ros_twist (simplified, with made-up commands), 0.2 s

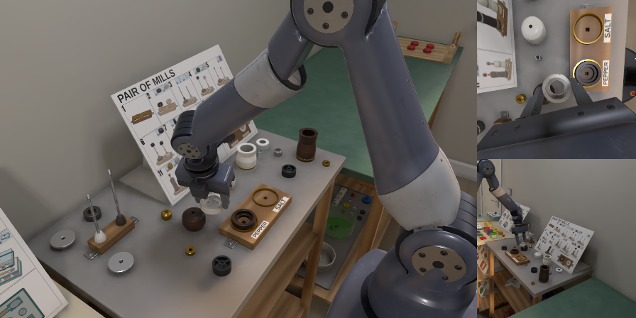R 498 -19 78, 8 -30 -95, -96 -27 0, 54. Base. Camera 95 489 648, 45 -68 -58, -83 -55 1

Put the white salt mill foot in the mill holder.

twist: {linear: {x: -0.101, y: -0.190, z: 0.001}, angular: {x: 0.02, y: -0.01, z: -0.45}}
gripper: {position: 0.044}
cmd_vel: {linear: {x: 0.000, y: 0.000}, angular: {z: 0.00}}
